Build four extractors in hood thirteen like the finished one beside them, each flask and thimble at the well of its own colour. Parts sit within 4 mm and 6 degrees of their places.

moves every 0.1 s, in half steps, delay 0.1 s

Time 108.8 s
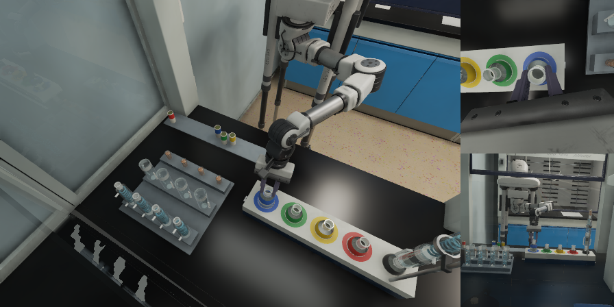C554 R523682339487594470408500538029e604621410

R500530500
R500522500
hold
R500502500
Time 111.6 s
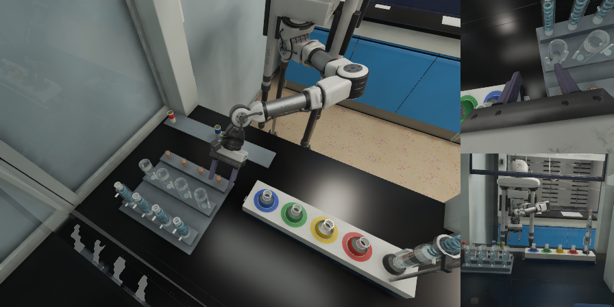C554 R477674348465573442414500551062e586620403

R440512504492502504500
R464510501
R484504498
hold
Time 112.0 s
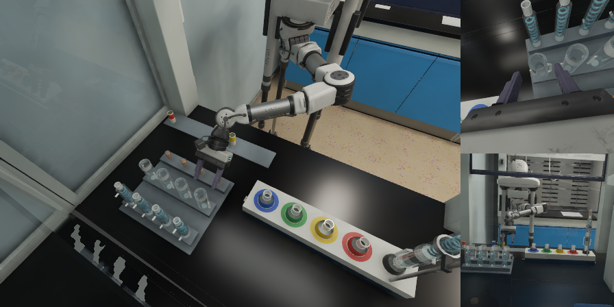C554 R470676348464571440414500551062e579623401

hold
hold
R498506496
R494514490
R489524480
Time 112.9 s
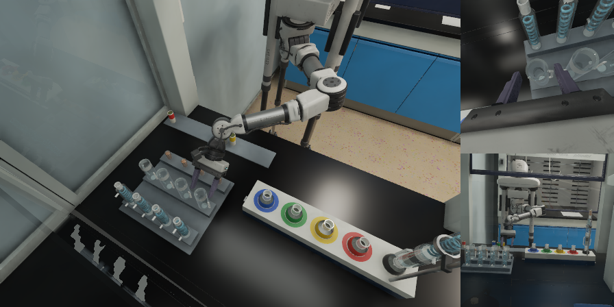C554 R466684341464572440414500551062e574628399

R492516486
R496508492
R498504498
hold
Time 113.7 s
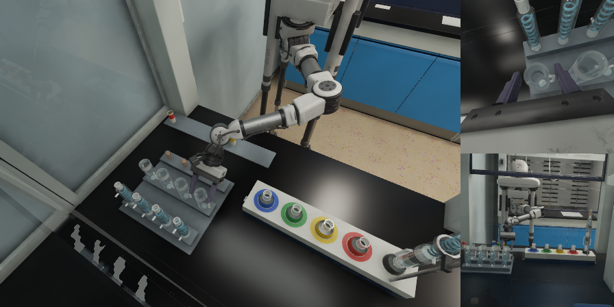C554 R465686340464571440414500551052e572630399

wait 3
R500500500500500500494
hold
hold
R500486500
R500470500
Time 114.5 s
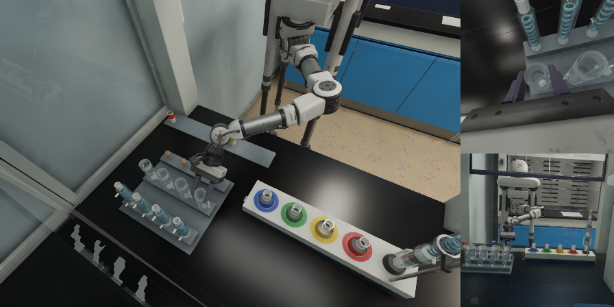C554 R465685340464572440414500551041e572630399

R500448500
R504434498
R518426492
R540430485
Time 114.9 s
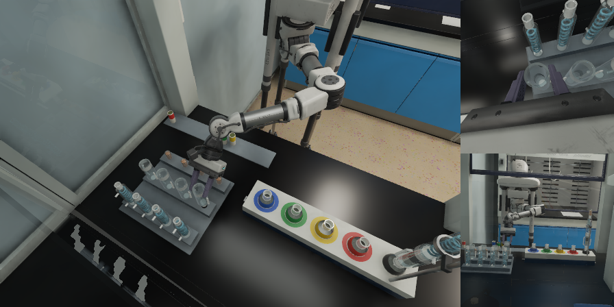C554 R466673339464572440414500551041e574623400

R567440474
R589450466
R601460461
R603466461e575484526
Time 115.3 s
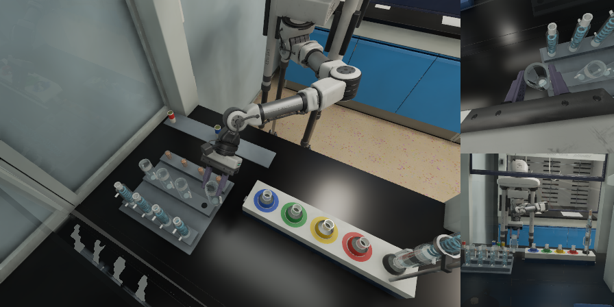C554 R483662333464571440414500551041e587619403

R605472461
R605474463
R607476463
R607478463
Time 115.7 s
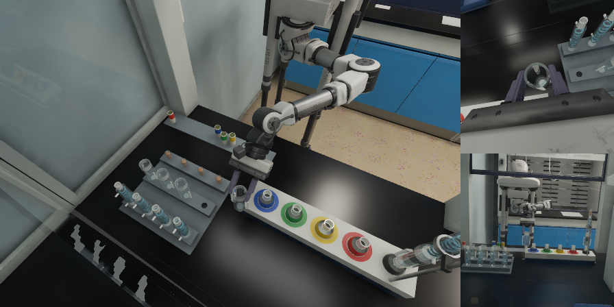C554 R504657325464572440414500551041e601618409

R607480463
R607482463
R607482463
R607482463
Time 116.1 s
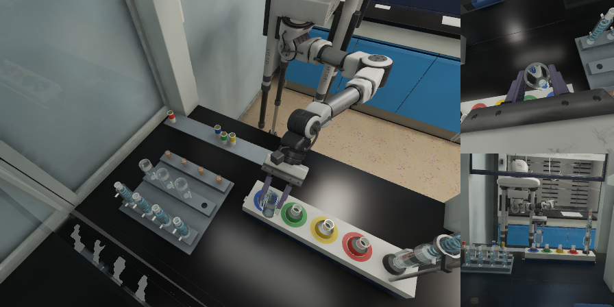C554 R526653317464571440414500551041e612619415

R609484465
R609486465
R609488465500502500500
R607488465
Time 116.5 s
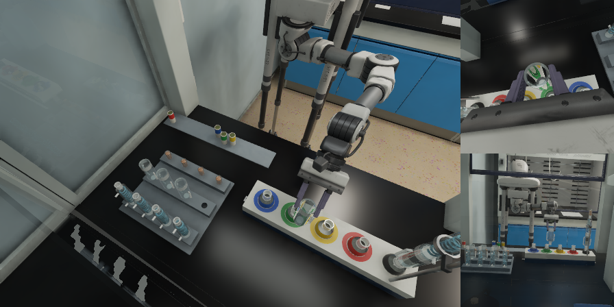C554 R548650310463572441415500552041e619622419

R609488465
R609490467
R611496467
R609500469
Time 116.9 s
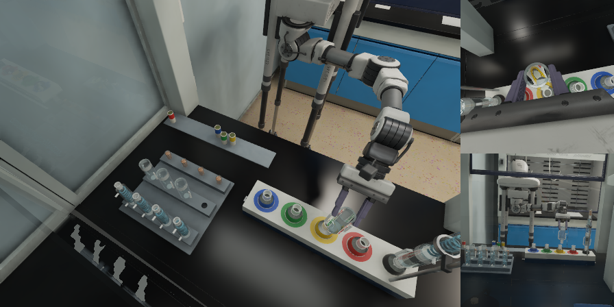C554 R573649302463572441415499552041e621626421

R597504471
R579508476
R554512483
R536512491
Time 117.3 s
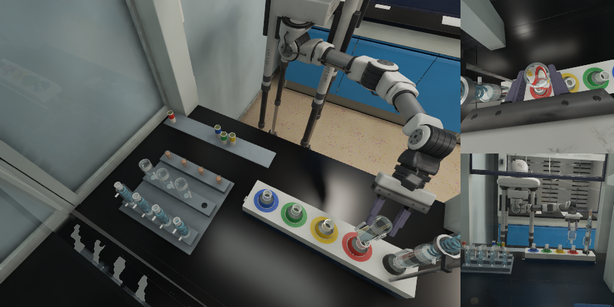C554 R587650297463572441415499552041e621628420

R518508494
hold
R498500500
hold
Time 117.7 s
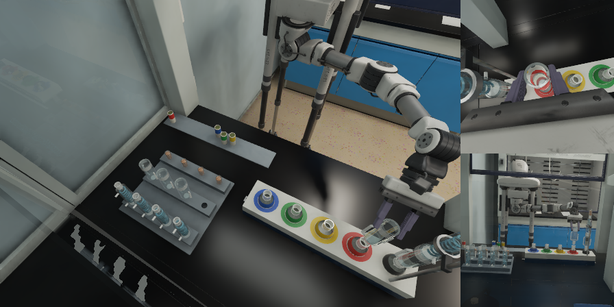C554 R589652297463572441415500552041e620629419

R500502500
R500508500
R500518500
R500524500
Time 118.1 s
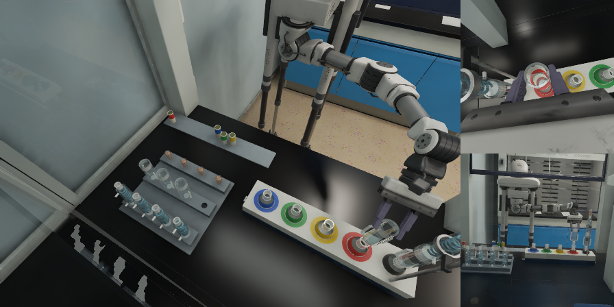C554 R589654297463572441415500552041e621629420

R502528500
R500528500
R500526500
R500522500
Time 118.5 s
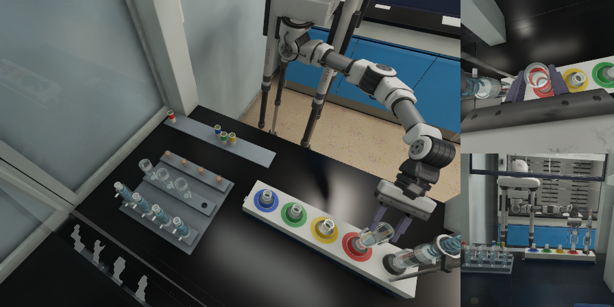C554 R589659297463572441415500552041e621633420

R502518500
R500512500
hold
hold
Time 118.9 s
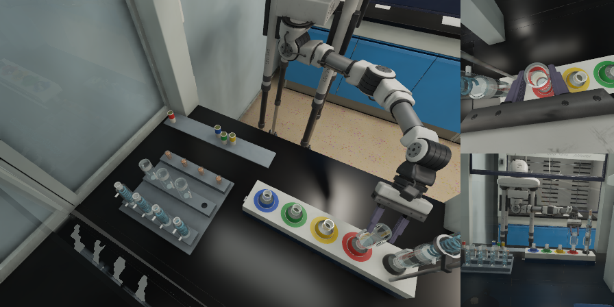C554 R589661297463571440415500552041e622634420

hold
R500508498500500500521
hold
hold
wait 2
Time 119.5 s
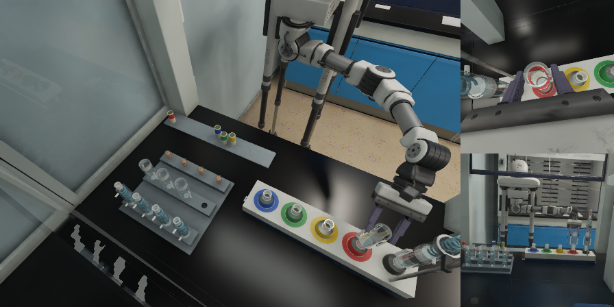C554 R589662297463571441415499552062e622634420

hold
hold
hold
R506492508
R510478518
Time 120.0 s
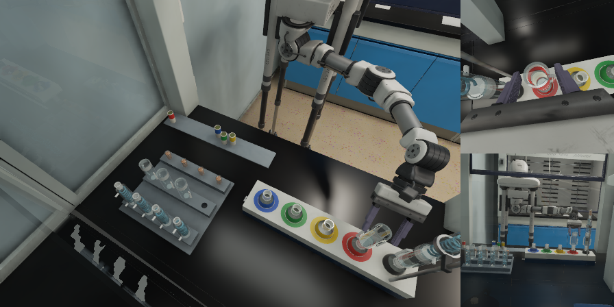C554 R589662297463571440415500552062e622634421

R515462534
R511452548
R484454562
R450464567
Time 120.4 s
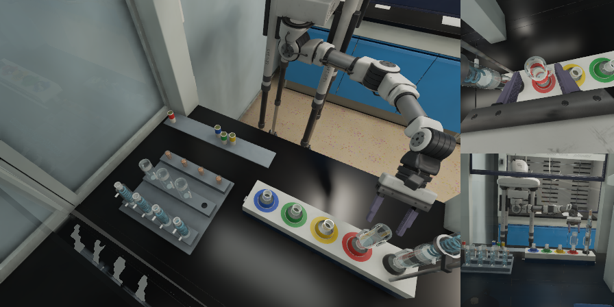C554 R592654304463571440415500552062e629630428

R420480566
R404492561
R394500555
R395506551
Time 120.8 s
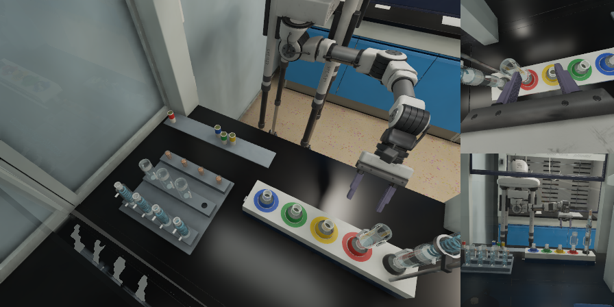C554 R575649318463571440415500552062e634625434

R393510547
R391512545
R391516543
R391516543
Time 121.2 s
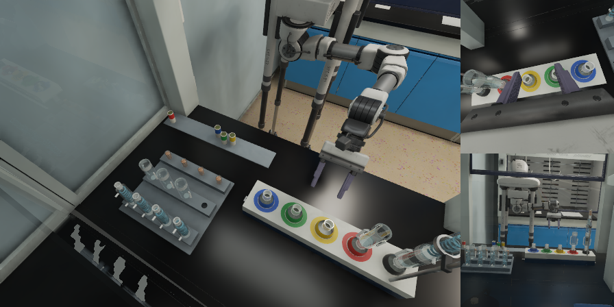C554 R551652329463571440415500552062e631621431

R391518541
R391518541
R391520539
R391522539500498500500
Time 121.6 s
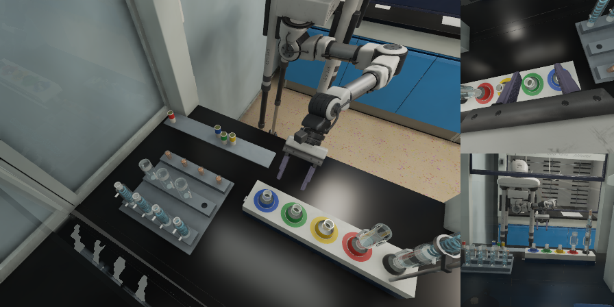C554 R528656337463571440415500552062e624618424

R391522537
R391522535
R391524535
R391524535
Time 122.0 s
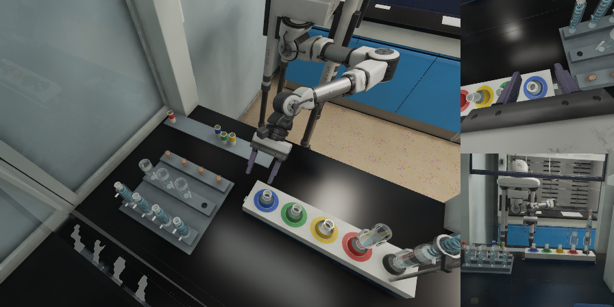C554 R509660344464571439414500551062e611617415

R389524535
R389526533
R391526531e407506459
R391528531e405506465
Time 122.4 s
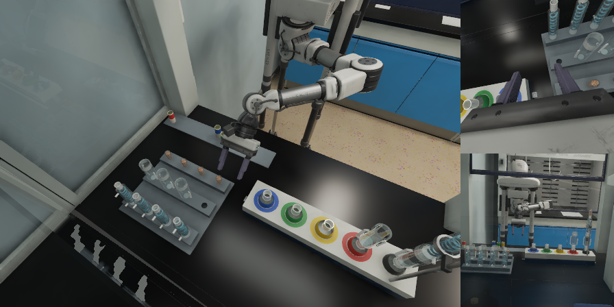C554 R486665351464571440414500551062e593618405

R389528531e401510469
R391532527e399514475
R397530521e404516481
R409530518
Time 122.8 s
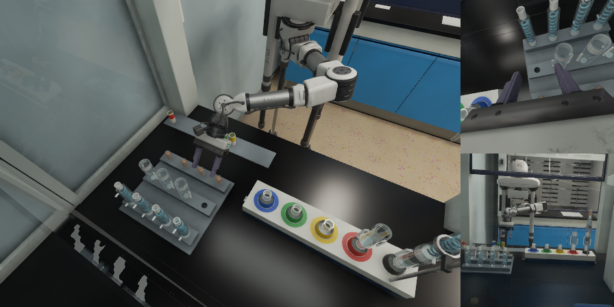C554 R464671357464571440414500551062e572621400

R434524510
R460520503
R482510498
hold
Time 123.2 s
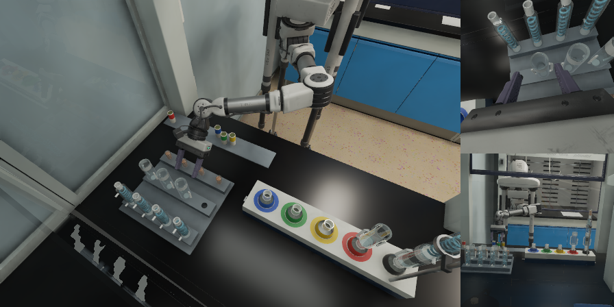C554 R452676358465571439414501551062e562624399

hold
hold
hold
R498506496
R494512490
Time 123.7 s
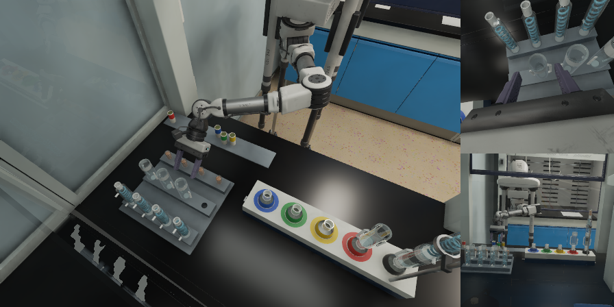C554 R451677358464571440414500551062e562624399

R487524480
R483532474
R483534472
R485530474
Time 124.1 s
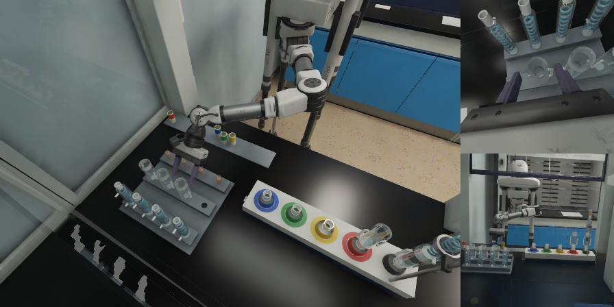C554 R448682353464571440414500551062e559628399

R491522480
R492516486
R494508494
hold
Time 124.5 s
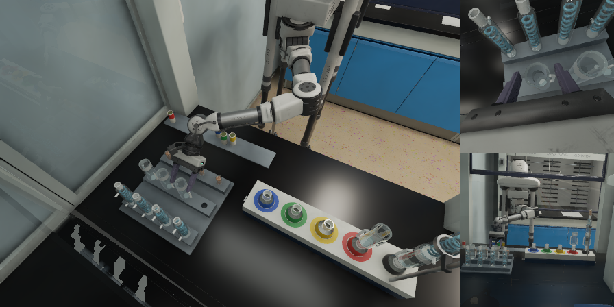C554 R447686350464571440414500551062e556631399

hold
R502500498500500500475
hold
hold
hold
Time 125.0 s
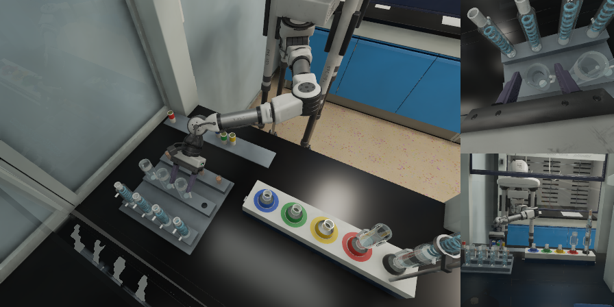C554 R447686350464571440414500551054e556631399

hold
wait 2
R500500502500500500494
hold
hold
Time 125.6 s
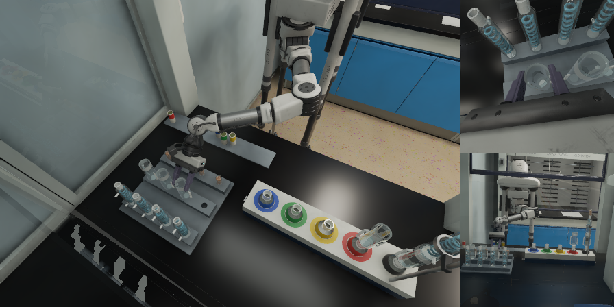C554 R447686350464571440414501551042e556631399

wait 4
R500488500
R500472500
R500450500
R502436498
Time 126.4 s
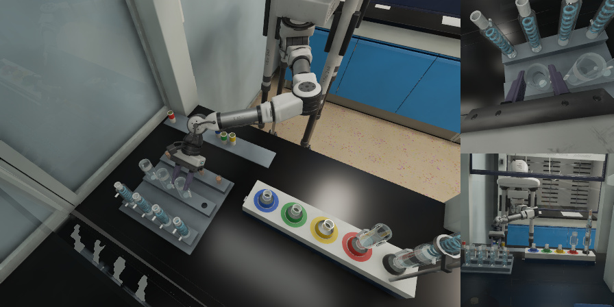C554 R447683350464571440414501551041e557628399

R516428494
R534432487
R563440476
R583450468
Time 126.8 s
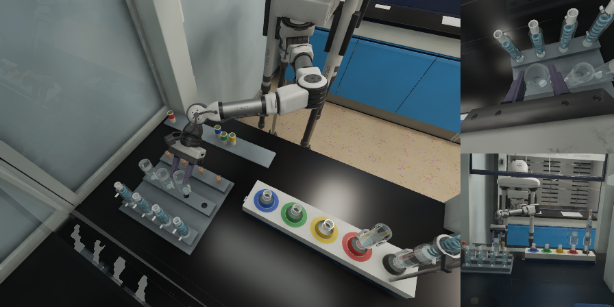C554 R451669348464571440414501551041e563621399

R597458465e586474510
R599464465e586478514
R601470463e586484518
R603474463
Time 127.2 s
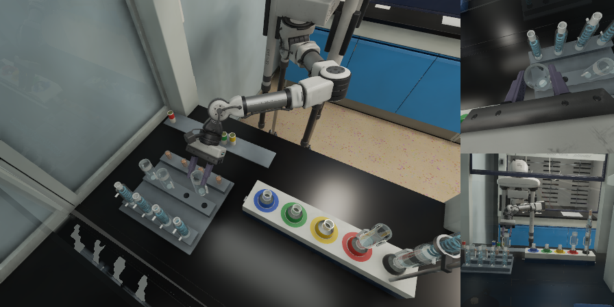C554 R471660341464571440414500551041e581617402

R603476465
R603476465
R603480465
R605482465
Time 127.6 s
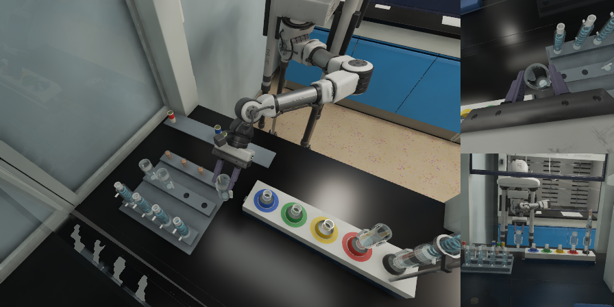C554 R492655334464571440414500551041e597617407

R605482465
R605482465
R605484467
R607486467
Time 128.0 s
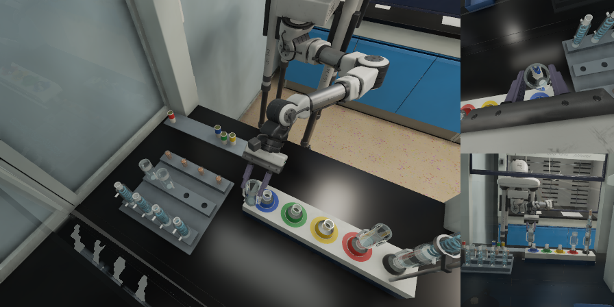C554 R516652326464571440414500551041e610618414

R607486467500502500500
R607488467
R607490469500500500500
R607492469
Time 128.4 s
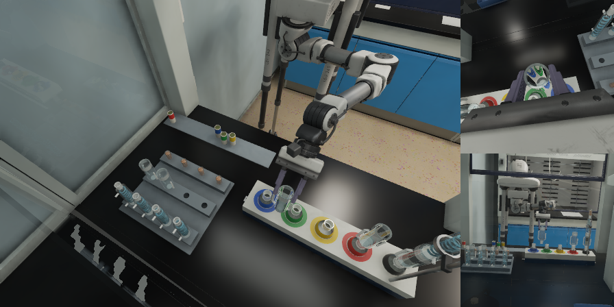C554 R535649319463571440415500552041e619621420

R607494471
R605498471
R593504474
R577508478
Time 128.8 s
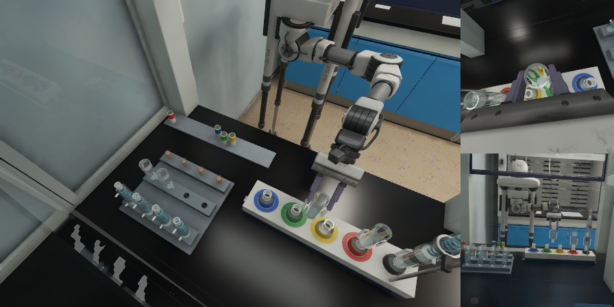C554 R559649313463571440415500552041e625625424

R554512485
R536512491
R516510496
hold
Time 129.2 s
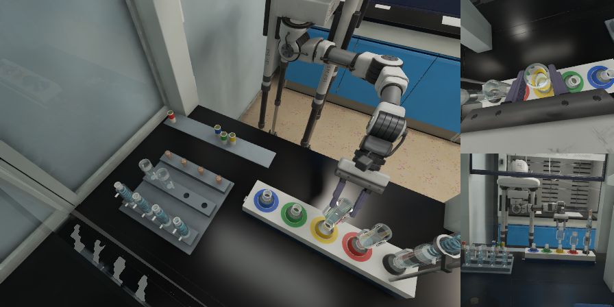C554 R567651311463571440415500552041e627628425

hold
hold
R498506498
R498516498
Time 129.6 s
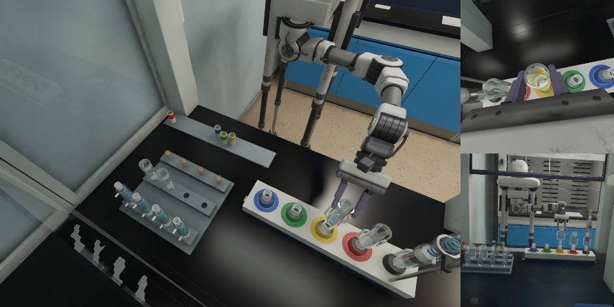C554 R567652310463571440415500552041e627628425

R498526498
R500528500
R500528500
R500528500
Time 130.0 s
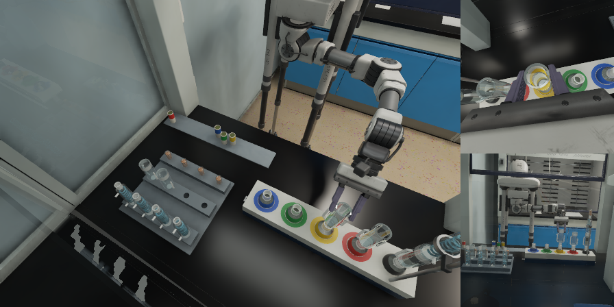C554 R567657310463571440415500552041e627630425

R500524500
R502518500
hold
R500508500
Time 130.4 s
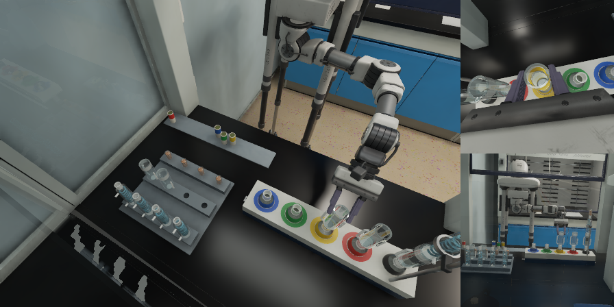C554 R567660310463571440415500552041e628632426

hold
hold
R500508500502500500521
hold
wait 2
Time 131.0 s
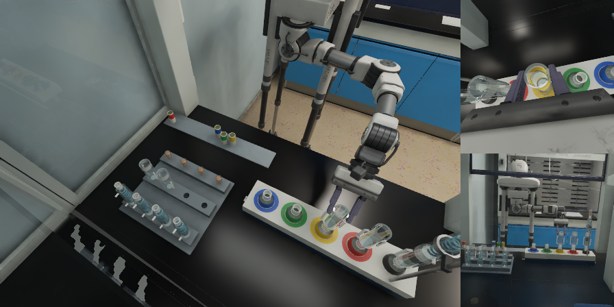C554 R567661310463571440415500552062e628632426

hold
hold
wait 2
R506490506
R512480516
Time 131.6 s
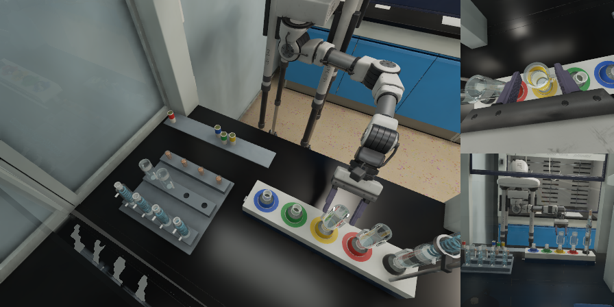C554 R567661311463571440415500552062e628632426

R515464532
R511454546
R486454560
R456462567
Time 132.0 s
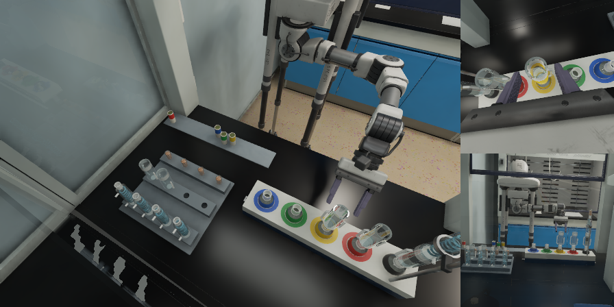C554 R569654318463571440415500552062e633628432

R426476566
R410488562
R398498555
R397504551
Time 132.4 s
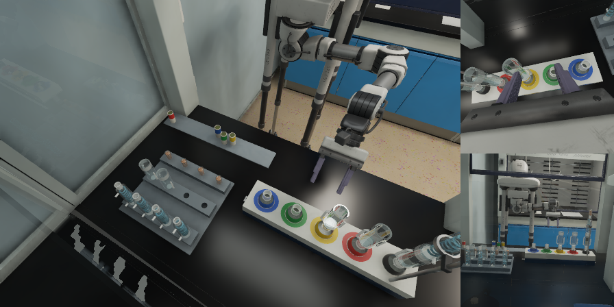C554 R554649331464571440414500552062e633622433

R395508547
R395512545
R393514543
R395516541
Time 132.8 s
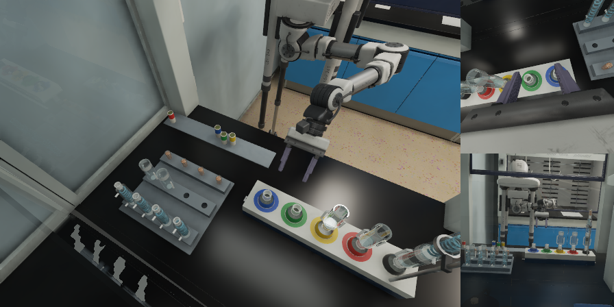C554 R533651341464571440414500552062e626617427

R395516539
R393518539
R393522537
R393522535
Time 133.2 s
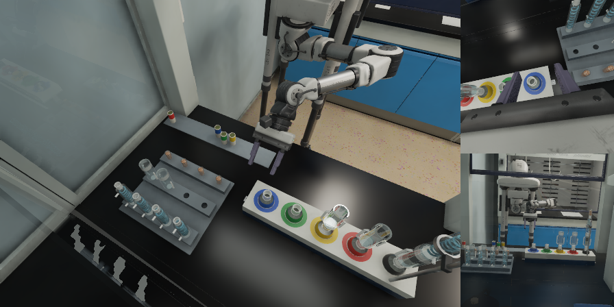C554 R511654349464571440414500552062e614615417

R393522535500498500500
R393522535
R393524533e409496458
R393526531
